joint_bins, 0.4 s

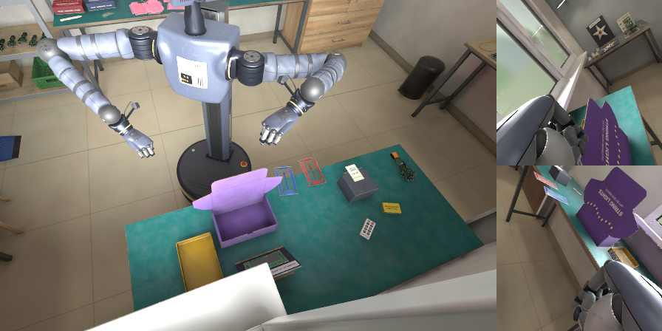R joints 93 62 -122 128 84 -22 -15, 376 -120 863, 3 14 -99, 25 96 14, 0, tips 21 44 80, 17 47 124, 6 44 74, -10 41 66, -22 39 60. L joints 88 115 -67 130 123 -51 -20, 365 356 1128, 28 -19 -94, -78 52 -34, 0, tips 21 -44 80, 18 -48 125, 6 -44 74, -10 -40 66, -22 -39 60. Torso joints 674. Base. Camera 889 412 1784, -53 -10 -84, -28 96 6

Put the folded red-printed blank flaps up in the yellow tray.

128 128 128 129 127 128 129 0 128 128 128 128 128 128 128 128 128 128 128 128 128 128 128 128 129 128 128 128 128 128 0 128 128 128 128 128 128 128 128 128 128 128 128 128 128 128 128 129 128 180
